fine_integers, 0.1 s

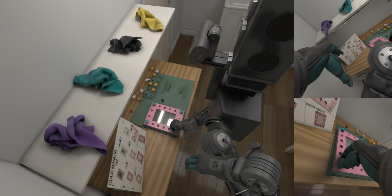R 258 70 57, 1 1 -100, 95 -30 1, 0, tips 29 52 118, 22 58 125, 7 59 125, -10 42 57. L 72 375 574, 0 0 -100, -100 0 0, 96, tips 15 12 123, 21 -106 124, 4 -106 125, -13 -107 122. Base. Camera 159 537 1250, 28 -47 -84, -93 -36 -11
25796,7049,5738,-25259,-18588,-266,0,2881,5208,11762,2246,5755,12476,661,5862,12515,-999,4245,5697,7247,37457,57438,-22203,22210,-11,9600,1507,1203,12308,2108,-10568,12423,400,-10622,12529,-1252,-10689,12155,0,0,0

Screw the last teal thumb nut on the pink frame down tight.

25103,6982,5537,-25192,-18626,-23,2970,1881,2308,12462,2346,6955,12476,661,7162,12515,-999,4145,6197,7154,37426,57416,-22212,22219,-2,9600,1507,1201,12308,2108,-10566,12423,400,-10619,12530,-1252,-10689,12155,0,5,1
